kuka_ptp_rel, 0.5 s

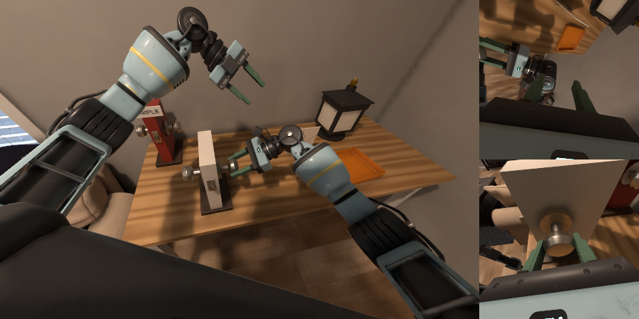R joints 74 2 -52 63 -81 76 -78, 496 129 169, -31 82 -49, 89 43 16, 54. L joints 102 25 -53 65 -74 84 75, 611 92 382, 7 -76 -65, 54 -52 66, 52. Torso joints 474. Base. Camera 146 19 576, 68 17 -71, 24 -97 0

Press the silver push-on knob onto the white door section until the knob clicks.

R: PTP_REL {A1 -0.02, A2 -0.98, A3 -0.61, A4 -0.09, A5 -0.53, A6 -0.86, A7 0.60}
R: GRIP(44.1)
L: PTP_REL {A1 -0.12, A2 0.32, A3 0.14, A4 0.19, A5 0.14, A6 0.06, A7 -0.11}
SET_base({forward -0.1, left -0.1, turn_left -0.05})
